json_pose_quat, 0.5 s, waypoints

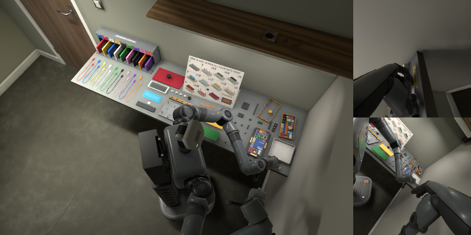R 276 -317 1179, -4 -24 -97, 65 73 -21, 96, tips 17 -13 122, 29 106 123, 6 107 125, -18 107 121. L 558 -60 807, 22 48 -85, -96 27 -10, 11, tips 17 -27 108, 26 -66 109, 6 -44 75, -13 -40 67. Base. Camera 14 -427 2304, 2 48 -88, 98 -20 -8
{"right": {"position": [0.276, -0.317, 1.179], "rotation": [0.024, 0.349, 0.929, -0.120], "gripper": 0.096, "thumb": [0.017, -0.013, 0.122], "index": [0.029, 0.106, 0.123], "middle": [0.006, 0.107, 0.125], "ring": [-0.018, 0.107, 0.121]}, "left": {"position": [0.558, -0.060, 0.807], "rotation": [0.245, -0.591, 0.758, 0.128], "gripper": 0.011, "thumb": [0.017, -0.027, 0.108], "index": [0.026, -0.066, 0.109], "middle": [0.006, -0.044, 0.075], "ring": [-0.013, -0.040, 0.067]}, "base": [0.000, 0.000, 0.000]}

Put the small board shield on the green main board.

{"right": {"position": [0.276, -0.317, 1.180], "index": [0.029, 0.106, 0.124]}, "left": {"position": [0.558, -0.059, 0.807], "gripper": 0.001, "thumb": [0.017, -0.032, 0.108], "index": [0.025, -0.054, 0.109], "middle": [0.006, -0.044, 0.074], "ring": [-0.013, -0.041, 0.067]}}
